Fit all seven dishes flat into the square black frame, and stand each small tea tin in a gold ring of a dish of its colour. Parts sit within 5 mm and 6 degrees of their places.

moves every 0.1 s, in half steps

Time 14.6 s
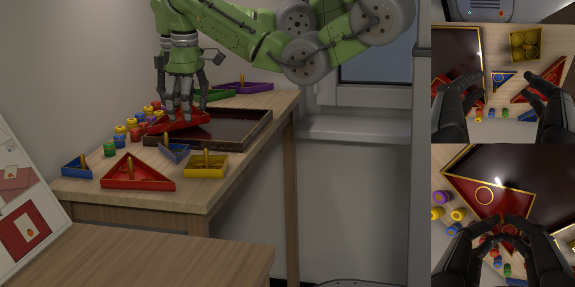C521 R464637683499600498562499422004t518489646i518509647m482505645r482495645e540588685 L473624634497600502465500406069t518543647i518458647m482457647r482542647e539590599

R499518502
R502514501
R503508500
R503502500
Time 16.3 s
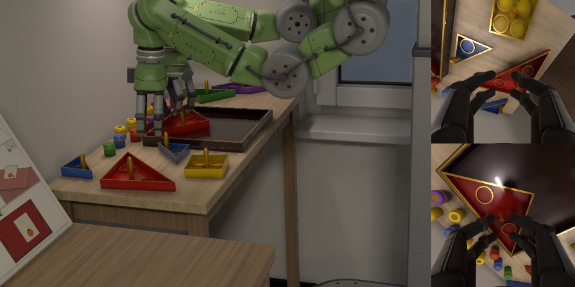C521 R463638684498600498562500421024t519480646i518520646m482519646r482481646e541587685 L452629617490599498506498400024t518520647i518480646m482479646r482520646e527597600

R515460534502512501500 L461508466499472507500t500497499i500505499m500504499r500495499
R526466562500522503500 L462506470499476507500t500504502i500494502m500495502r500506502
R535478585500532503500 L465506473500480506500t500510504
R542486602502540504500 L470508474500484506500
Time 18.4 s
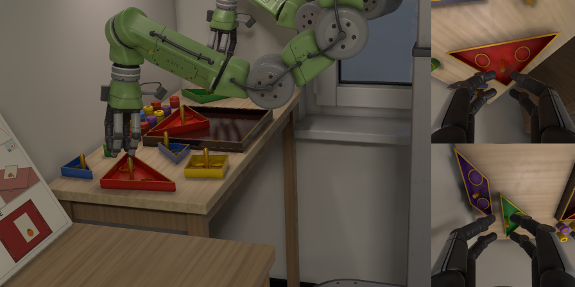C521 R493626758484598506465500406024t519480646i518520646m482519646r482481646e559592707 L438635606484598494534500406023t518520647i518480647m482480646r482520647e519601598

R500500497
hold
hold
hold
L500512500t500499500i500501500m500501500r500499500
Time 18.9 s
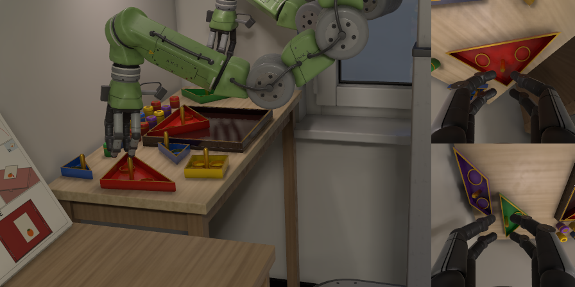C521 R493626757484598506465500406024t519480646i518520646m482519646r482481646e558592707 L438635607484598494534500406023t518520647i518480647m482480646r482520647e519601598

L499526502t500493498i500510497m500509497r500490497
L502530501503500500500t500498500i500502500m500502500r500498500
L503526500t500495498i500508498m500507498r500493498
L501516498t500502501i500497502m500498502r500503502
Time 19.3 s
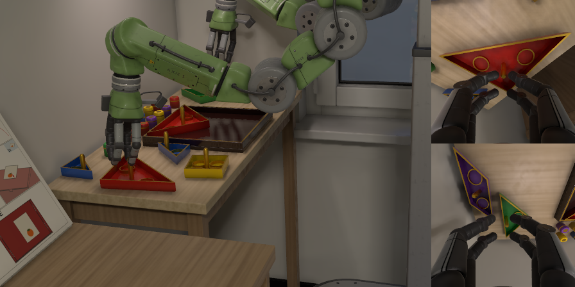C521 R493626757484598506465500406024t519480646i518520646m482519646r482481646e558592707 L438641607484599495534500406015t518516646i518485646m482485645r482515646e520603598

L501506498i500498501m500498501r500502501
Li500496501
hold
hold
Lt500495500i500505500m500504500r500495500
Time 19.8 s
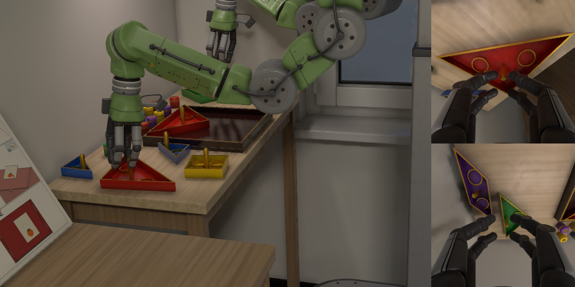C521 R493626757484598506465500406024t519480646i518520646m482519646r482481646e558592707 L437642607484599495534501406018t518517647i518483646m482483646r482517647e520603598

Li500505500
Lt500495500m500504500r500495500
Lt500495500i500505500m500505500r500495500
Lt500495500i500505500r500495500
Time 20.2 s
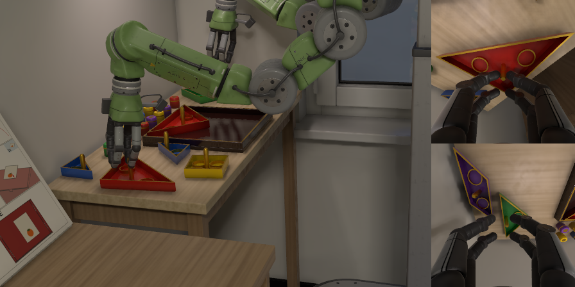C521 R493626757484598506465500406024t519480646i518520646m482519646r482481646e558592707 L437641607484599495534501406009t518512647i518487647m482487646r482512647e520603598

Lt500501500i500501500m500505500r500495500
Lt500501499i500500499m500505500r500495500
Lm500505500r500496500
Lt500498500i500502500m500502500r500499500
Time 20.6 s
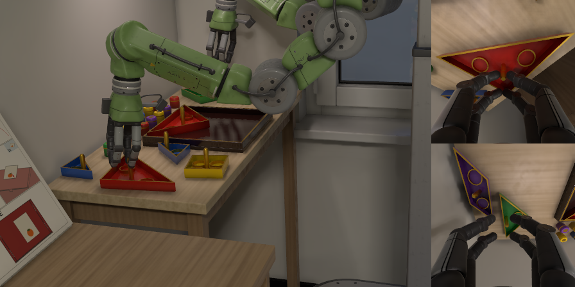C521 R493626757484598506465500406024t519480646i518520646m482519646r482481646e558592707 L437642607484599495534501406010t518513647i518487647m482492647r482507647e520603598

Lt500490497i500514495m500511495r500488494
Lt500482492i500525488m500522487r500477486
Lt500477487i500533480m500530480r500470479
Li500532481r500471481
Lt500478488i500532481m500529482r500471481
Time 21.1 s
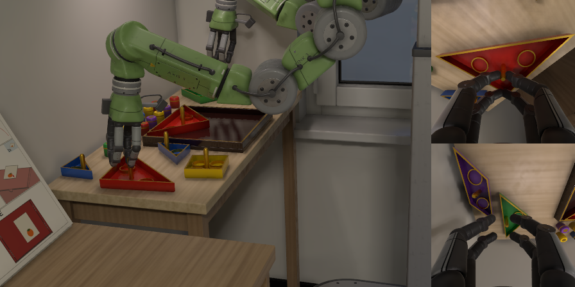C521 R493626757484598506465500406024t519480646i518520646m482519646r482481646e558592707 L437642607484599495534501406004t518510646i518489646m482495645r482504645e520603598

Lt500484492i500525487m500521488r500478488
Lt500491496i500516493m500513494r500487494
hold
Lt500490496
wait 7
L502480501
